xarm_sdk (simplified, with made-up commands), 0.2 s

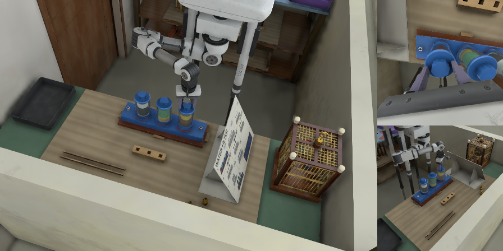R 512 -48 230, 0 0 -100, 37 -93 0, 56. Base. Camera 1520 170 1446, -59 -12 -80, -28 96 7
arm.set_servo_cartesian([511.8, -47.5, 230.0, -179.8, 0.0, 21.7])
arm.set_gripper_position(430)
base.move(0.0, 0.0, 0.0)

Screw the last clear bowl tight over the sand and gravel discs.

arm.set_servo_cartesian([512.3, -48.1, 230.2, -180.2, -0.3, 49.1])
base.move(-0.1, -0.2, 0.0)
